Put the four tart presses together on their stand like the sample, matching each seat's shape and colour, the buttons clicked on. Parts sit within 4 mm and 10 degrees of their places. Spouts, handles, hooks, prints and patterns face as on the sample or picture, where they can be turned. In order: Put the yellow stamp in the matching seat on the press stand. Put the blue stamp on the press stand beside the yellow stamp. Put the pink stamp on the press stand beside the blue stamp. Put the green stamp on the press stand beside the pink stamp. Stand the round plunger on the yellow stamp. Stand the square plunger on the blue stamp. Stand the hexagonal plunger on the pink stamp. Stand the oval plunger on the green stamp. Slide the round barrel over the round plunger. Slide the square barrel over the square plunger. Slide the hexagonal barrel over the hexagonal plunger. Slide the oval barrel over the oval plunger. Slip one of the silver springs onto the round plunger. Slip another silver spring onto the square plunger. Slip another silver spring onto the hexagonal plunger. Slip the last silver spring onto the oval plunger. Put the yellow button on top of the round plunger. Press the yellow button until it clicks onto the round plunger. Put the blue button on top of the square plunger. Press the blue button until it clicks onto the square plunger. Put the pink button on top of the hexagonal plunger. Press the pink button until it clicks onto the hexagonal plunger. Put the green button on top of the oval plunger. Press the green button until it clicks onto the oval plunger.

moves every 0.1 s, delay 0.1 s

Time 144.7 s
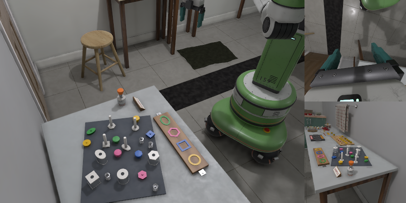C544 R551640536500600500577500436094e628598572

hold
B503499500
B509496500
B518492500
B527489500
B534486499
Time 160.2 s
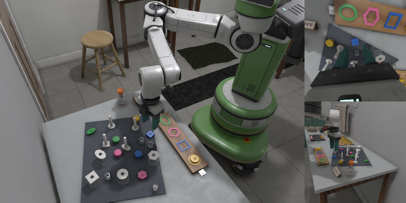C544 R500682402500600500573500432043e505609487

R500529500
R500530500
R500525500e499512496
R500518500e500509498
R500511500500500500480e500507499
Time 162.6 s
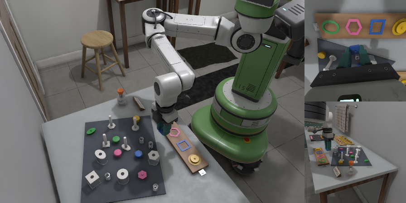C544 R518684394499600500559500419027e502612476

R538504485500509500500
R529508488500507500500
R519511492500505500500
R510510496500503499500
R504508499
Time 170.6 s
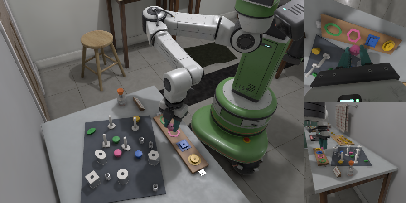C544 R523683402499600500583500445029e504613485

R504517506e501508503
R502511502
R500506500
hold
hold
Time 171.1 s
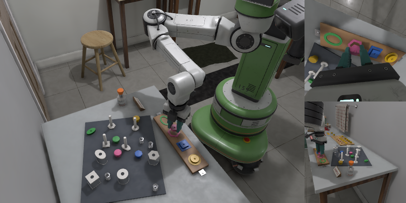C544 R525690404500600500584500447029e504616486

hold
hold
R501505500
R501509500500499500500
R500511500
R499511500
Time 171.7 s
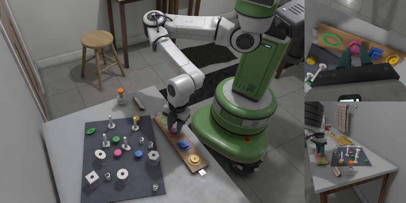C544 R525693404500600500585500447029e504618486

R500508500
R500505500
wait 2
R500500500
hold
R500500500500500500513
hold
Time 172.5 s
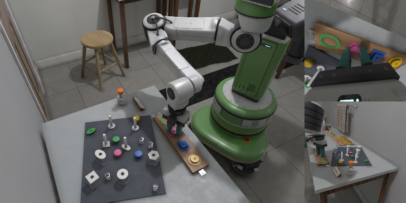C544 R525696404500600500585500447029e504620486

R500499500
hold
hold
hold
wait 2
R500492500
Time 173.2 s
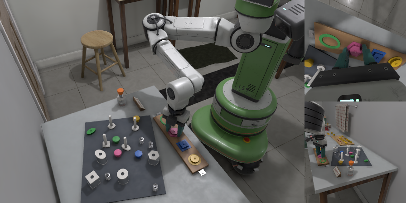C544 R525696404500600500585500447042e504620486

R499484500
R491473500500502500500
R481466500500503500500
R467469501500504500500e503475508
R455477501500504499500e503480507
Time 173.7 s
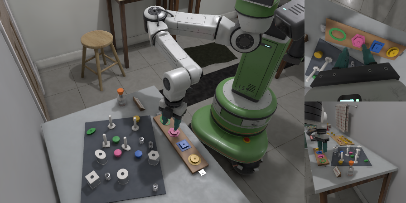C544 R517682404499600500583501444042e505610488

R448485501500504500500e502489504
R446491500500504500500e501494502
R445496501500504500500e500498499
R445497501500504500500
R445499500500504501500
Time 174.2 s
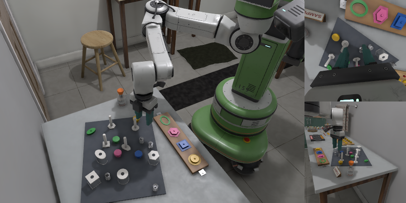C544 R491677405501600500579500439042e506607489

R445501500500504501500
R445500501500504501500e495502483
R445501501500504501500e495503481
R445504501500504501500e494507476
R446507500500504501500e494510472
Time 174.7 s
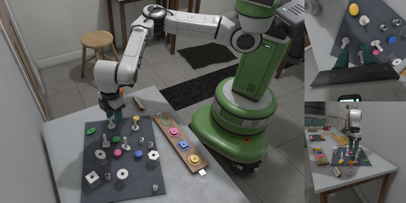C544 R458678406501600500574500432042e503610479

R449512500500503501500e495511469
R455517501500503501500
R468523500500503501500
R481524500500503501500
R491521500
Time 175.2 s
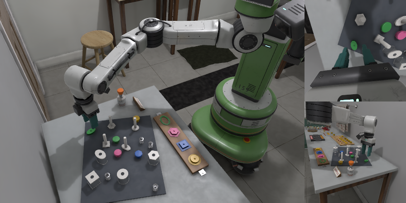C544 R438687406501600499570499428042e501618464

R497514500
R500507499
hold
hold
hold
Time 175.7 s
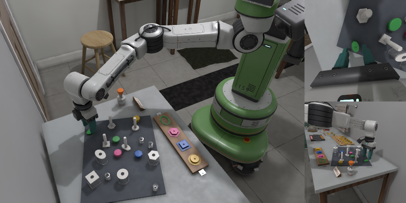C544 R437691406500600500569500428042e501620463

hold
R500503500
R500507500
R501511499
R501512499
R500510500
